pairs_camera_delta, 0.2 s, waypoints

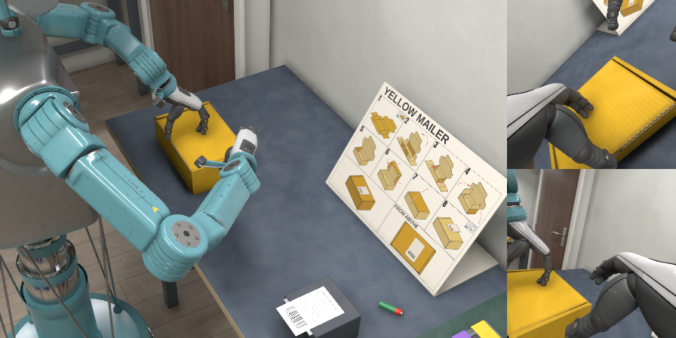R -50 -44 1668, -30 15 94, 48 -83 28, 82, tips 15 -1 125, 21 95 125, 4 95 126. L -174 -95 1788, -12 81 58, -89 17 -43, 77, tips 15 1 125, 20 -95 126, 4 -88 126. Base. Camera 1214, 0 -75 -66

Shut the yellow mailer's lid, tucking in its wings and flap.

R: position x=-10 y=+4 z=-18 rotation rx=+8.0 ry=+3.4 rz=+3.0 grip=-1 thumb thumb_x=+0 thumb_y=+0 thumb_z=+0 index index_x=+0 index_y=+0 index_z=+0 middle middle_x=+0 middle_y=+0 middle_z=+0 | L: position x=-1 y=+3 z=+2 rotation rx=-0.3 ry=-0.6 rz=+0.7 grip=+4 thumb thumb_x=+0 thumb_y=+1 thumb_z=+0 index index_x=+1 index_y=-1 index_z=-1 middle middle_x=+0 middle_y=-7 middle_z=+0
